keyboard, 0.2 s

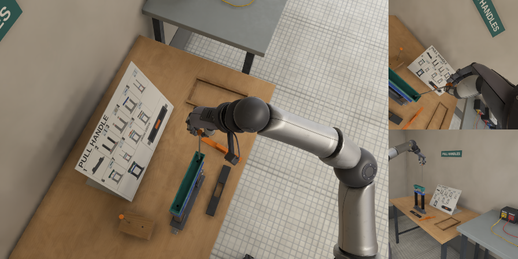R 24 817 321, -1 100 2, -92 -1 39, 7, tips 13 31 104, 18 50 106, 4 50 106, -8 34 55. Base. Camera 1349, 1 93 37, 100 -1 0

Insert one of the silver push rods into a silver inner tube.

> f5 w1 x7
